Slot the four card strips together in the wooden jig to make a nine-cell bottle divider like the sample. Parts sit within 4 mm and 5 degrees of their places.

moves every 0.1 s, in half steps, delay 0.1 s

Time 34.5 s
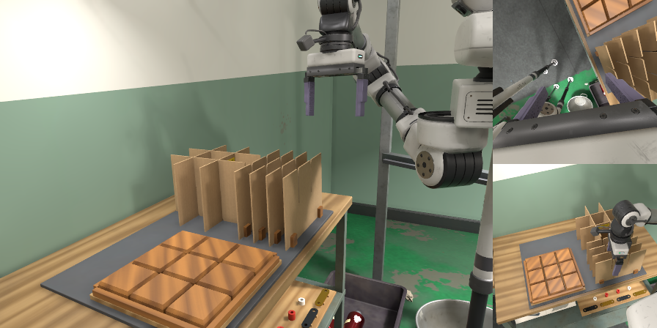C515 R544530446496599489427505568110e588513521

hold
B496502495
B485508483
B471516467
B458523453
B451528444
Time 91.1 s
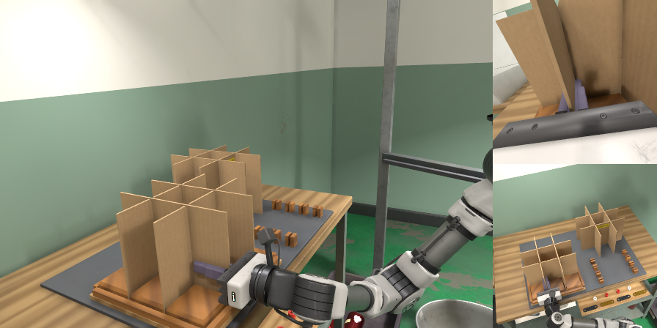C515 R471593406412500548548501588009e580631437

hold
hold
hold
R511496495500500498500
R526490486
R545478474500500498500
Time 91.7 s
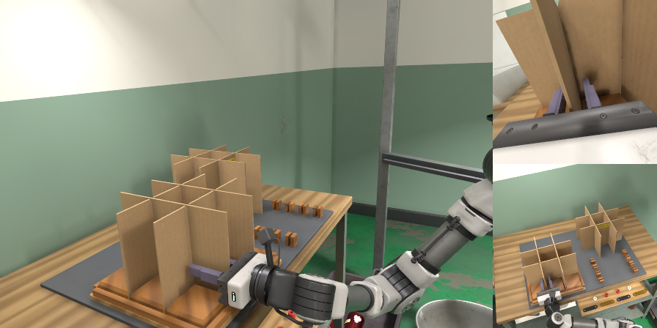C515 R472592406412500548548501588030e580631437

R560466464500500500518
R569454460e499500484
R569450460500500500534e490494484
R562450464e486492483
R550458468500500500531e486490483
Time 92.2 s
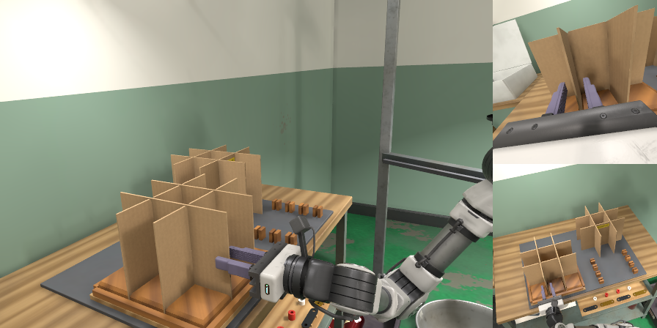C515 R487584398412501548548501588039e581632433

R536468478
R524480487
R511490494
hold
hold
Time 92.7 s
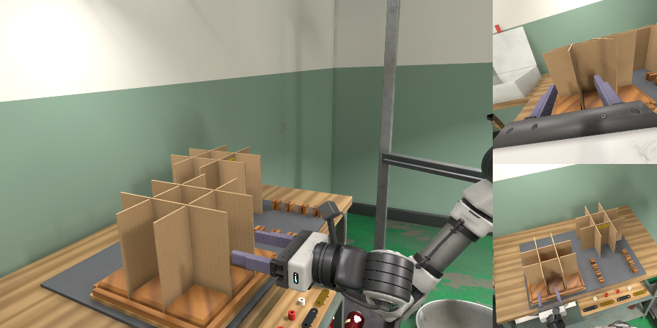C515 R496576393412501548548501588070e579630430

hold
hold
hold
hold
hold
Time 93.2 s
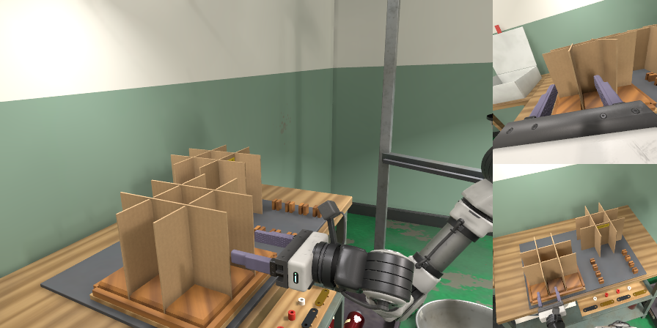C515 R496576393412501548548501588070e579630430

hold
hold
hold
hold
hold
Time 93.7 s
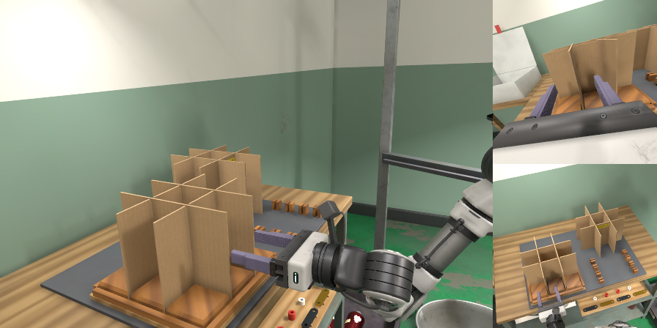C515 R496576393412501548548501588070e579630430

done
